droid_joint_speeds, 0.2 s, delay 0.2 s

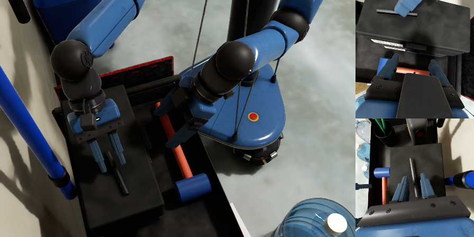R joints -7 55 47 24 -77 135, 794 -43 978, 36 45 -82, 78 -62 0, 30. L joints -11 27 94 21 -87 -29, 660 20 960, 45 -45 -77, -71 -70 0, 78. Torso joints 642. Camera 1042 229 1685, -48 -23 -85, -43 90 0

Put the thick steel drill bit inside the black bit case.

[0.00, -0.01, -0.02, 0.00, 0.02, -0.01, 0.68, 0.00, 0.00, 0.00, 0.00, 0.00, 0.00, 0.17, 0.000]
